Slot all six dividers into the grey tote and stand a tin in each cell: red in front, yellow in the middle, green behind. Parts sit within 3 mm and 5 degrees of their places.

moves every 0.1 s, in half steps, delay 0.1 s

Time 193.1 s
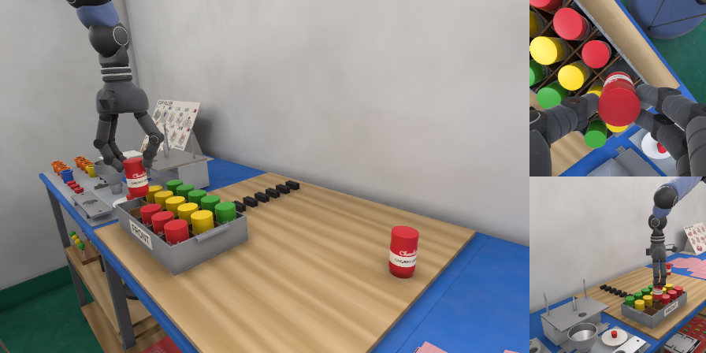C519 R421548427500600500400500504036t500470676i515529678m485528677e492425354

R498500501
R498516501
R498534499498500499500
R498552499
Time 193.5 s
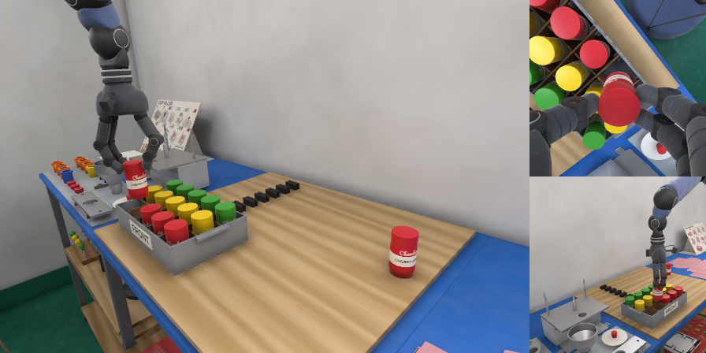C519 R420549427500600500400500504036t500470676i515529678m485528677e492427355

R496564501e509542526
R496564501e508542523
R496556501500500500500e509542519
R498546499e508536515
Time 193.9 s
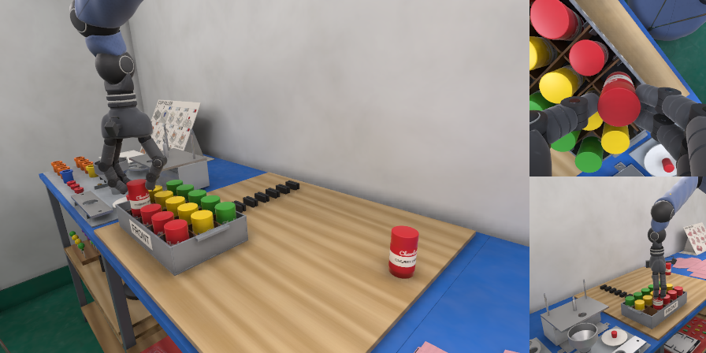C519 R420563427500600499400500504036t500470676i515529678m485528677e494435360

R498538499
R498528499
R498518501
hold
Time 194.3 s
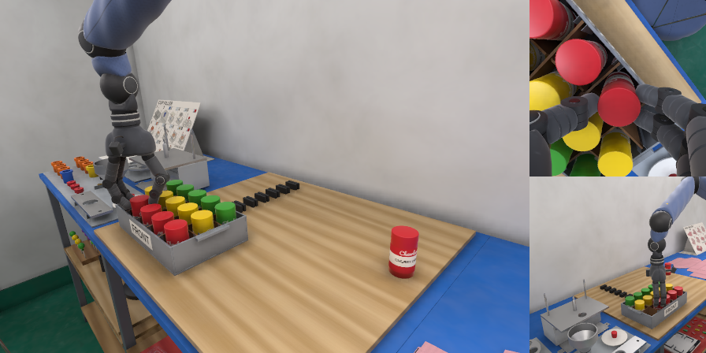C519 R420572427500600499400500505036t500470676i515529678m485528677e495441363

R496500499
hold
hold
R498500501t500510497i500492498m500494499
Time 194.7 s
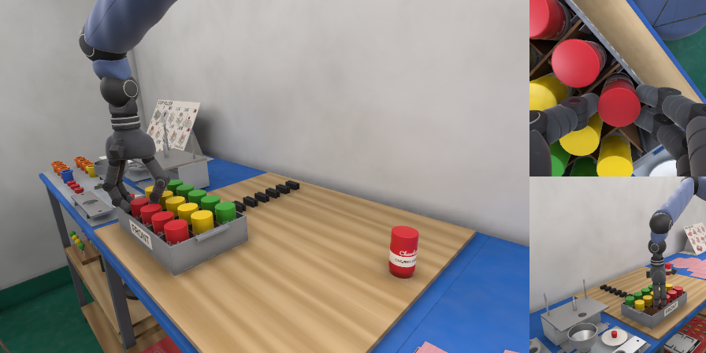C519 R420573427500600499400500504036t500470676i515529678m485528677e495442364

R498502501t500503499i500497499m500498499
Rt500499500i500501500m500501500
Rt500498500i500502500m500502500
Rt500497500i500503500m500503500
Rt500496500i500504500m500504500
Rt500494500i500507500m500506500
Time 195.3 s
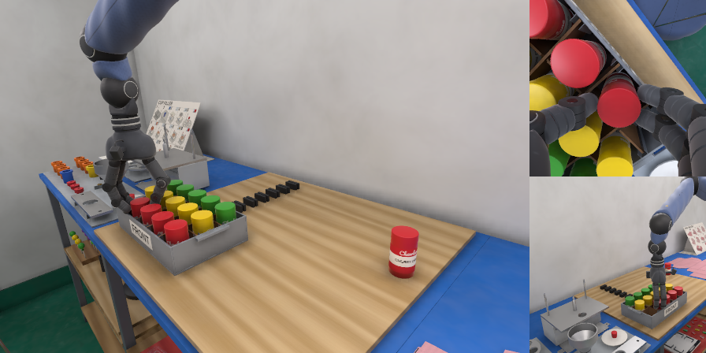C519 R420573427500600499400500504042t500467676i515531678m485531677e495443364

hold
hold
R498474501i500501500m500502500
R500448500
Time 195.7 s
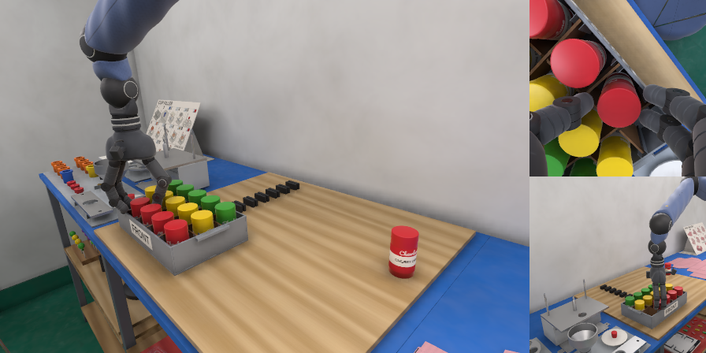C519 R420573427500600499400500504053t500461676i515537678m485536678e495443364

R514428494
R536422486e511448436
R565436478e522458419
R588458470e534478408
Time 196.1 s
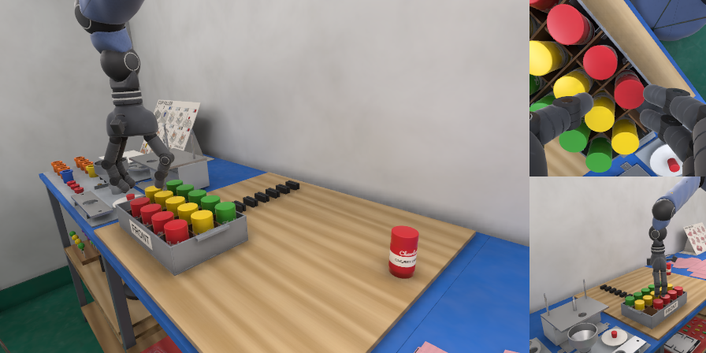C519 R426558425500600500400500504054t500461676i515537678m485537678e496433355

R600476465e537494405
R601484463e534498406
R599490463e531502411
R600492465e530506413
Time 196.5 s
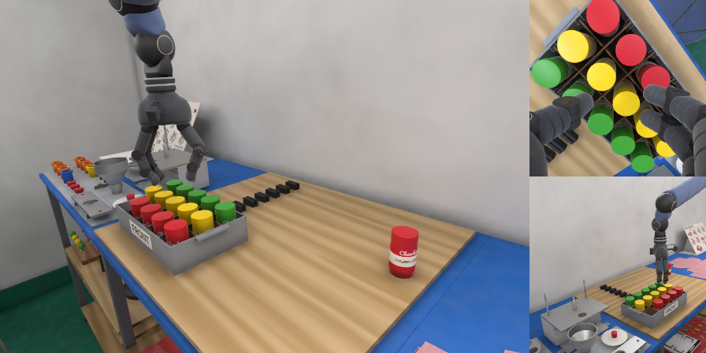C519 R448553417499600500400499504054t500461676i515537678m485537678e503430334

R600496465e524508420
R601498463e521508423
R601500463e521512423
R602500466501500498500e517512428
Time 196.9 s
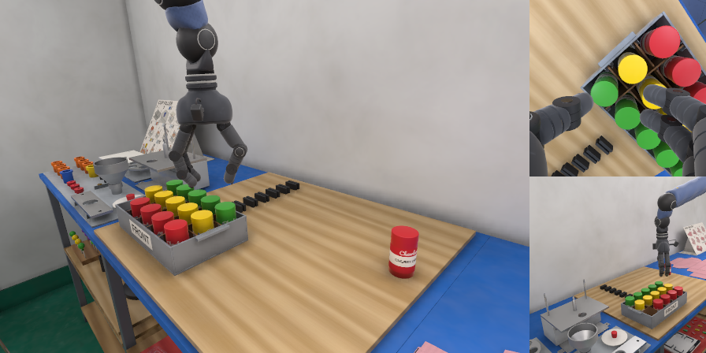C519 R471553409499600499400499504054t500461676i515537678m485537678e509431316

R601504463e511510434
R601504463
R598504465
R598506465
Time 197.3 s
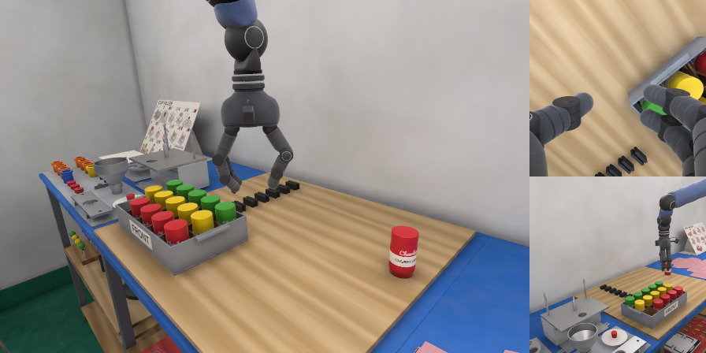C519 R494554401499600500400499504054t500461676i515537678m485537678e511434301

R600508465
R601508463e506514460
R598508465e505512464
R598510465e505516468
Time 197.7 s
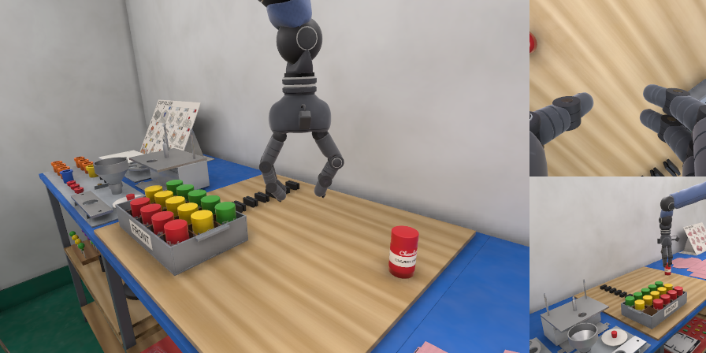C519 R517556393499600500400499504054t500461676i515537678m485537678e513437290

R600514465e506518475
R602514466e506518479
R600516465501500498500e507520485
R596516466e507520490
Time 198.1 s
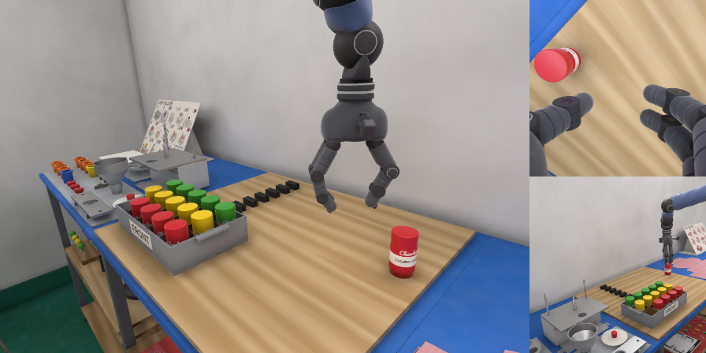C519 R539560385499600500400499504054t500461676i515537678m485537678e514440285

R584518469
R568520474
R547520483
R528516492
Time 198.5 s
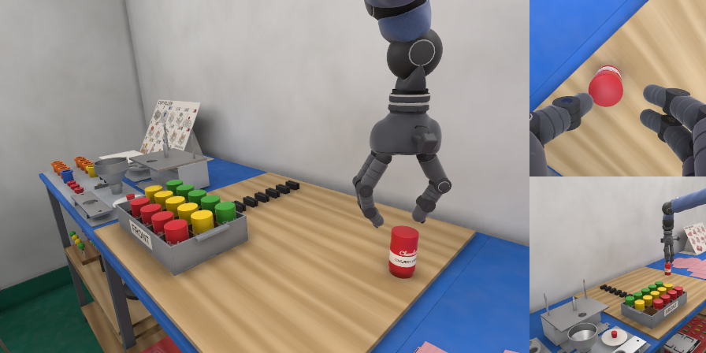C519 R557565379499600500400499504054t500461676i515537678m485537678e515444283

R511508499
hold
hold
R496496501
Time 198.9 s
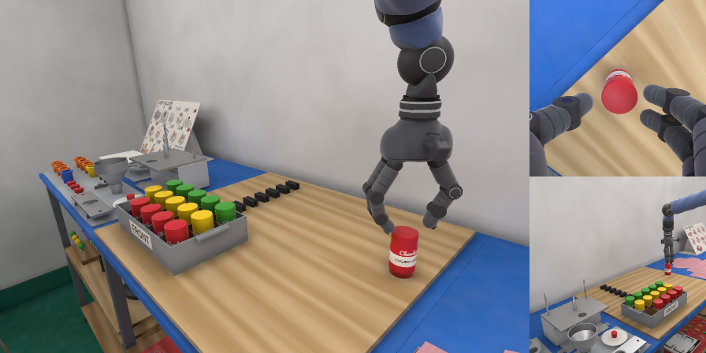C519 R560567378499600500400499504054t500461676i515537678m485537678e516446283

hold
hold
R496500501
R496504501
R498506501
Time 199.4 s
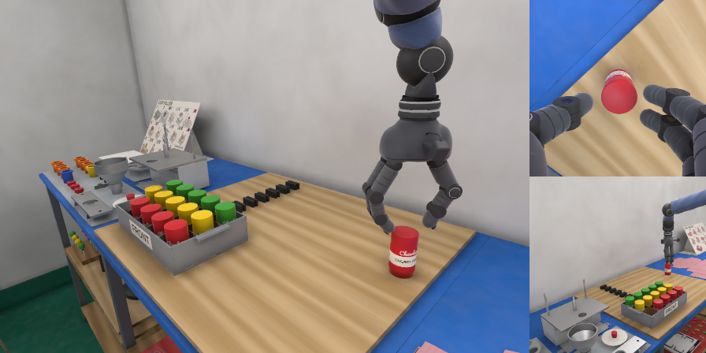C519 R560567378500600500400500504054t500461676i515537678m485537678e516446283

R498508501
R498508499
R498506499
R498506501
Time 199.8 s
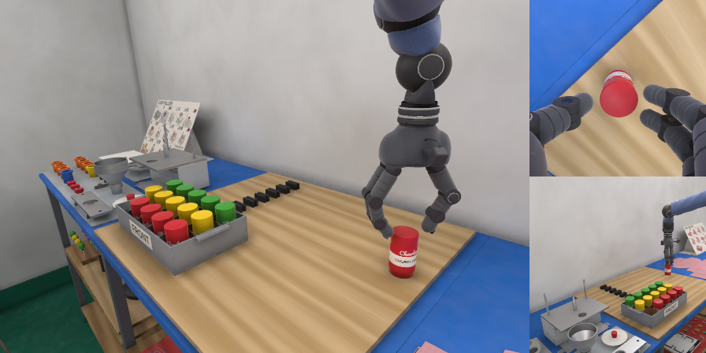C519 R560569378500600500400500504054t500461676i515537678m485537678e517447283

R496506501
R498506499t500504500i500496500m500496500
R498508499
R498508501i500496500
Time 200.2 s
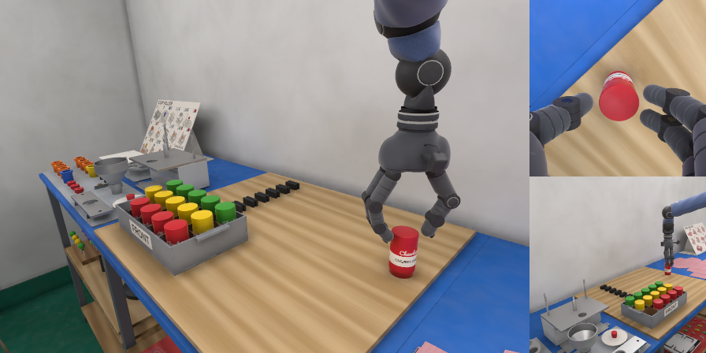C519 R560571378500600500400500504053t500462676i515537678m485537678e517449283

R496506501t500504500i500496500m500496500
R496504501t500504500i500496500m500496500
Ri500496501m500496501
R498498501t500504501i500496501m500496501
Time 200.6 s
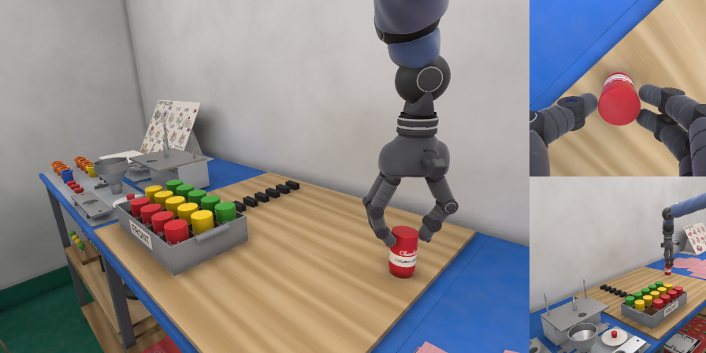C519 R560573378500600500400500504042t500467676i515532678m485532677e517450284

Rt500499500i500495500m500496500
Rt500501500i500498499m500499499
Rt500506498i500495498m500496498
Rt500512497i500493498m500493498
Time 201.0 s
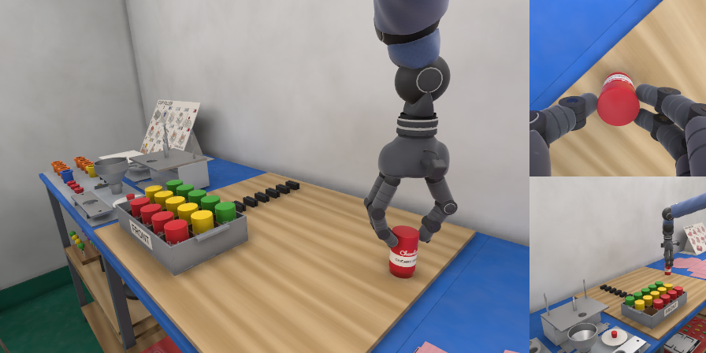C519 R560574378500600500400500504039t500467677i515529678m485529678e517450284

R496490501t500514496i500490497m500491498
R489470503m500491498e495484503
R477450508t500513496i500489497m500490498
R452438519
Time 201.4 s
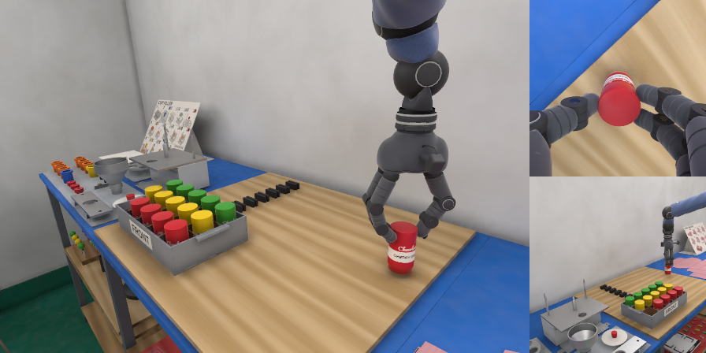C519 R558570378500600500400500504036t500470676i515529678m485528678e517448284

R429434529
R414442535
R409454538e492474514
R404464540e492476521
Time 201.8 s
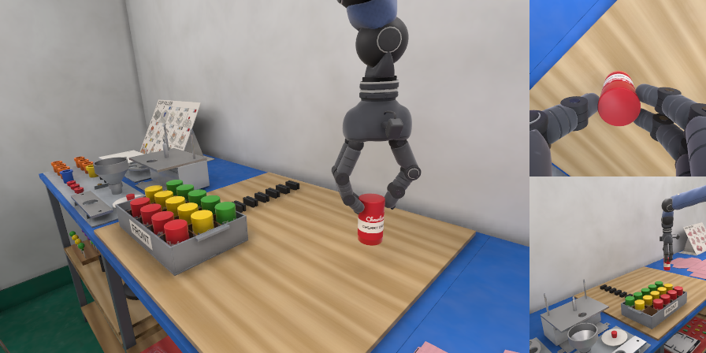C519 R543558385500600500400500504036t500470676i515529678m485528678e514441283

R403468540e493482523
R398472540e496488526
R398476540e497488530
R398478542e495488536
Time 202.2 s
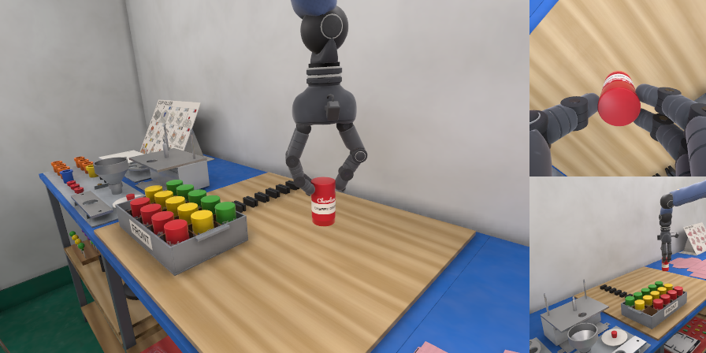C519 R522552393501600500400501504036t500470676i515529678m485528678e512436288

R398482542e496492541
R400482541e496490543
R400484541e494490546
R398486540e493492550
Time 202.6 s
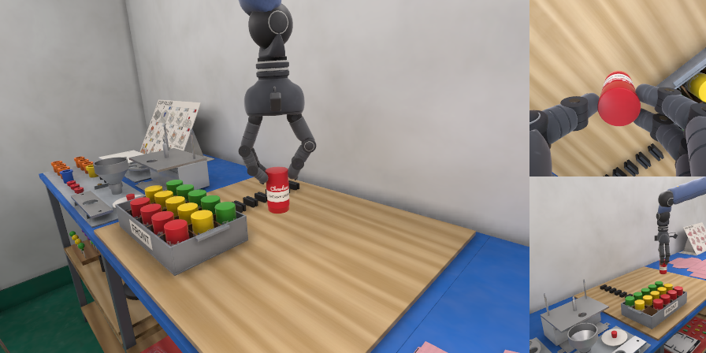C519 R501548402501600500400501504036t500470676i515529678m485528678e511432297

R398488540e492492554
R400490541e491494558
R400490541e488494561
R398492540e487494563
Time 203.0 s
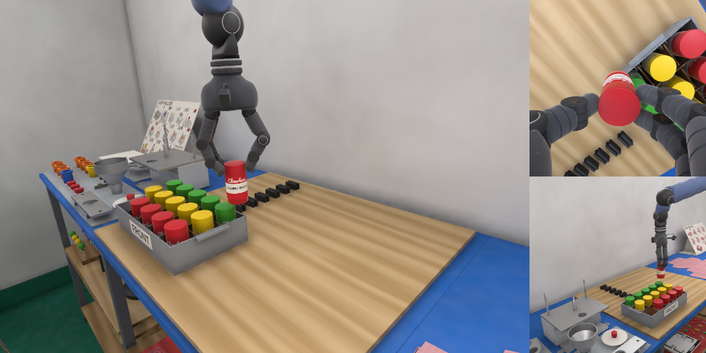C519 R479547411500600500400500504036t500470676i515529678m485528678e508429309

R398492540e484494566
R398494540
R398494540
R398496542
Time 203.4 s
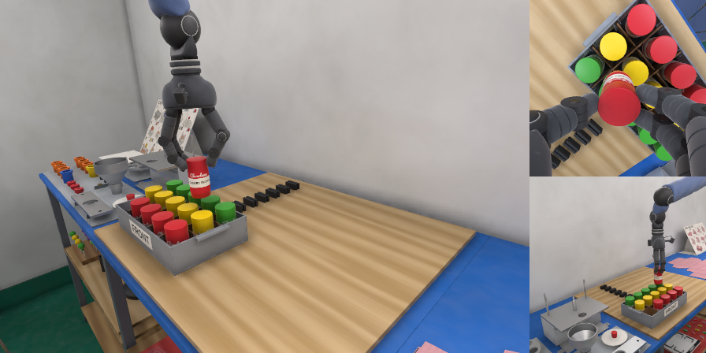C519 R457546419500600500400500504036t500470676i515529678m485528678e504426325

R398498542e470496579
R398498540
R398498540
R401500539
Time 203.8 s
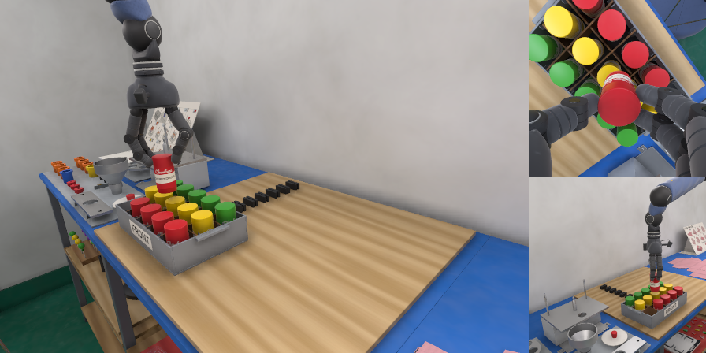C519 R435546428500600500400500504036t500470676i515529678m485528678e497425343

R405502538e461502576
R415504533
R427504528
R450504521
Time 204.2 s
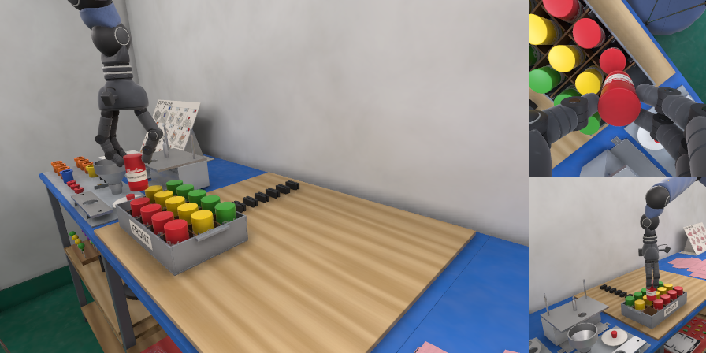C519 R416547436500600500400500504036t500470676i515529678m485528678e488425361

R469504514
R484502506
hold
hold
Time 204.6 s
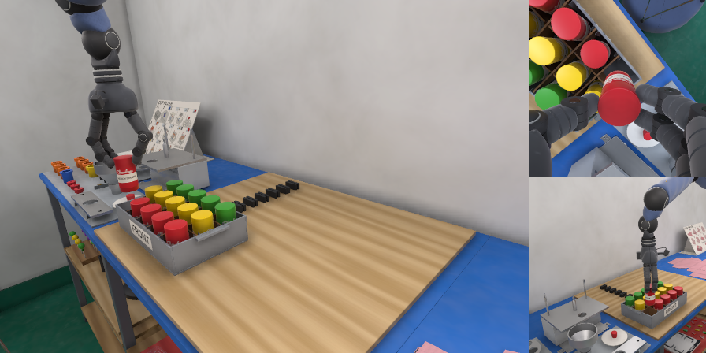C519 R410548438500600500400500504036t500470676i515529678m485528678e484426367

R498500499
R496514499
R496532499502500501500
R498552499
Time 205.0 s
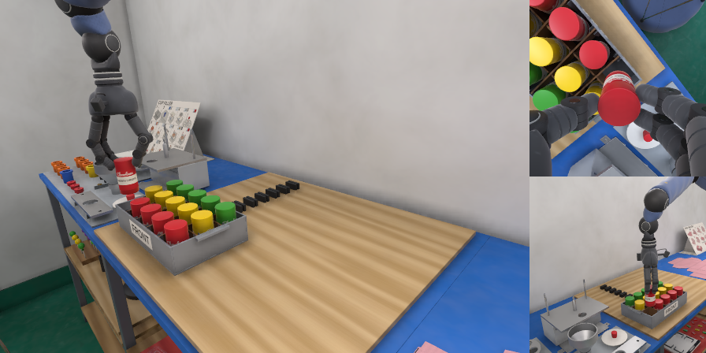C519 R410550438499600500400499504036t500470676i515529678m485528678e485427367

R498564499e509542519
R496566499e504540522
R496558501
R498548501
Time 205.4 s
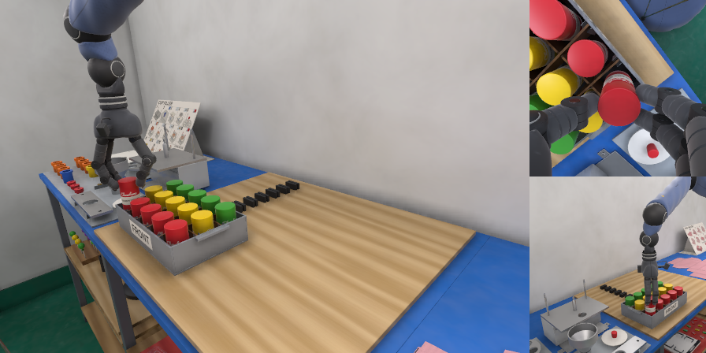C519 R410564438499600500400499504036t500470676i515529678m485528678e486435372

R498538499
R498526499
R498516499
R498506499
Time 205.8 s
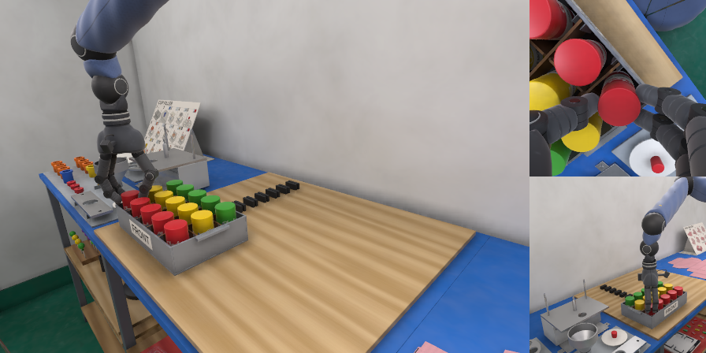C519 R410572438499600501400499504036t500470676i515529678m485528678e488442374

hold
R498498501
hold
R498500501t500510497i500492498m500493498
Rt500503499i500497499m500497499
Rt500499500i500501500m500501500
R498502499t500498500i500502500m500502500
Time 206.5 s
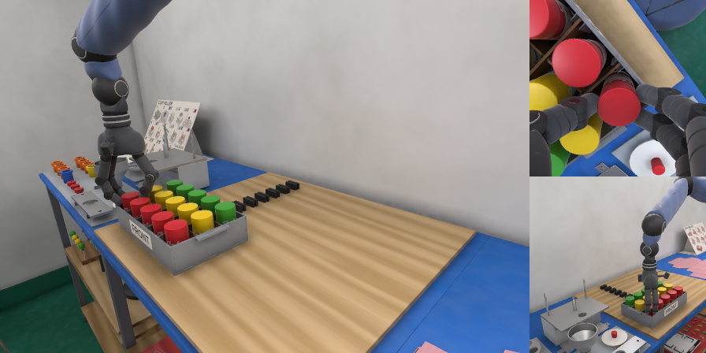C519 R410573438499600501400499504037t500469676i515529678m485528678e488443375

Rt500497500i500503500m500503500
R498500501t500496500i500504500m500504500
Rt500493500i500507500m500508500
Rt500496500m500506500
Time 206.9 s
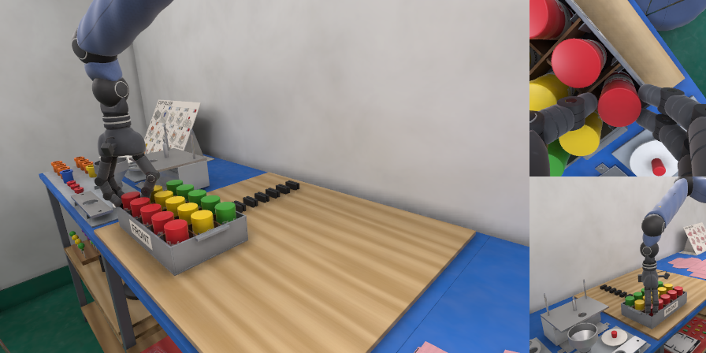C519 R410573438499600501400499504045t500465676i515533678m485532678e488443375

Rt500497500
R498494499t500496500i500504500m500504500
R498476499t500488500i500511500m500512500
R499452498t500481500i500519500m500520500
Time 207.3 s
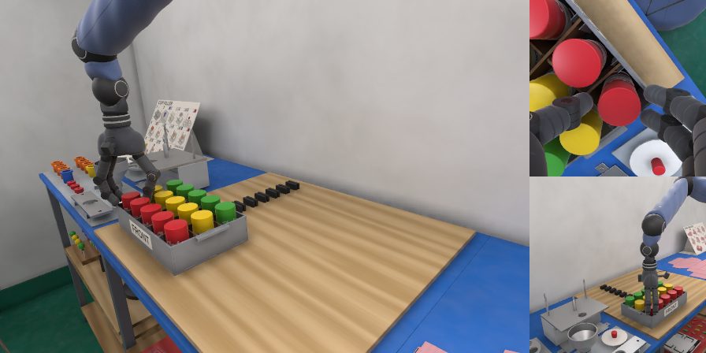C519 R410573438499600501400499504054t500461676i515538678m485538678e488443375

R511428483t500475500i500525500m500525500e504450459
R527412466e514436433
R540410451
R546416443498500499500
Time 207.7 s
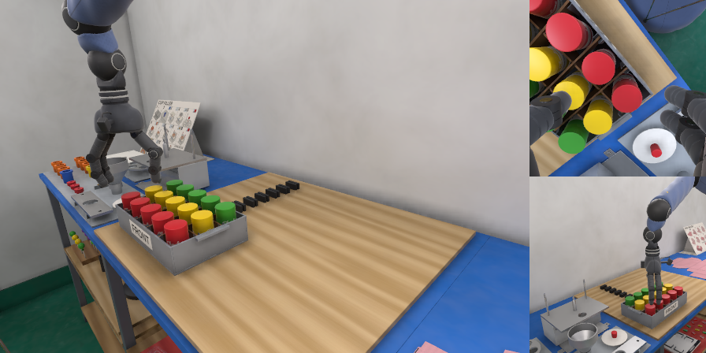C519 R414556433499600501400499504106t500435676i515563678m485563678e489433366

R554422437
R555426435
R556428433e523458390
R555432435e516460390
